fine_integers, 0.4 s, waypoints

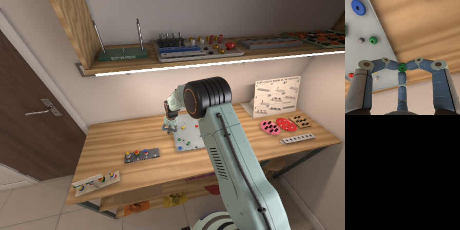R 603 124 76, 17 4 -99, 71 69 15, 18, tips 0 -17 132, 15 8 132, -15 8 133. Base. Camera 49 197 774, 70 -11 -71, -16 -99 0
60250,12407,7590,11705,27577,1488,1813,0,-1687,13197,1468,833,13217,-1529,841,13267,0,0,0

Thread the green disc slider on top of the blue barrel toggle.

54321,20077,9091,9389,28660,1735,337,0,-1362,13006,886,565,12909,-831,554,12809,-5,-14,0
